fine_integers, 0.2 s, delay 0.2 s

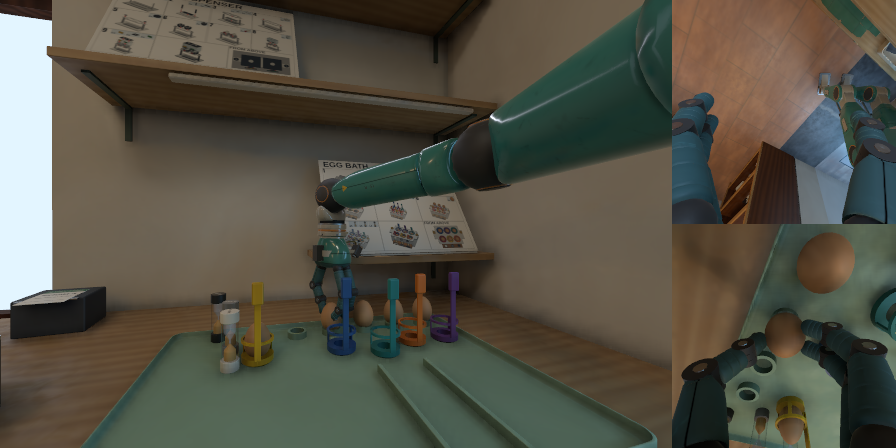R 577 -474 54, 0 2 -100, -100 4 0, 31, tips 0 -25 145, 12 24 146, -12 24 146. L 246 470 242, 0 0 -100, 0 -100 0, 126, tips 0 75 145, 12 -74 147, -12 -74 147. Base. Head -46 0. Camera 167 -65 230, 70 -72 0, -72 -70 0
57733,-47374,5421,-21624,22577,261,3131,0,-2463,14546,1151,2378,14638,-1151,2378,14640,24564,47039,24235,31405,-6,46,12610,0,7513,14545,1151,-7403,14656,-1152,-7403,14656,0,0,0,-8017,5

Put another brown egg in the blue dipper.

56309,-46434,9092,-23989,20062,495,1632,0,-1683,14350,1151,1768,14492,-1152,1768,14494,24561,47039,24235,31404,-6,47,12610,0,7514,14544,1152,-7403,14656,-1151,-7403,14656,11,14,0,-8014,5
